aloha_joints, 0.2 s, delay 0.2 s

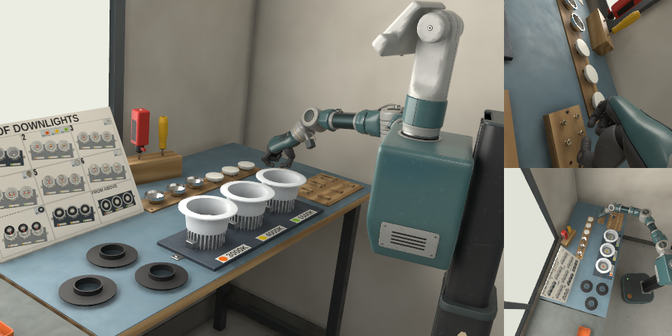R joints 61 79 -73 52 116 -42 -67, 517 -676 24, 11 -30 -95, 94 34 0, 7, tips 18 31 106, 18 63 108, 6 43 74, -10 41 66, -21 39 60. Torso joints 642. Base. Camera 1 1110 664, 30 -89 -33, -93 -35 9
[1.072, 1.386, -1.271, 0.914, 2.029, -0.741, -1.165, 0.07, 0.018, 0.031, 0.106, 0.018, 0.063, 0.108, 0.006, 0.043, 0.074, -0.010, 0.041, 0.066, -0.021, 0.039, 0.060, 0.642, 0.000, 0.000, 0.000]

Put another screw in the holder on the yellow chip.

[1.049, 1.377, -1.271, 0.910, 2.044, -0.720, -1.174, 0.07, 0.018, 0.031, 0.106, 0.018, 0.063, 0.107, 0.006, 0.043, 0.074, -0.010, 0.041, 0.065, -0.021, 0.039, 0.060, 0.642, 0.000, 0.000, 0.000]
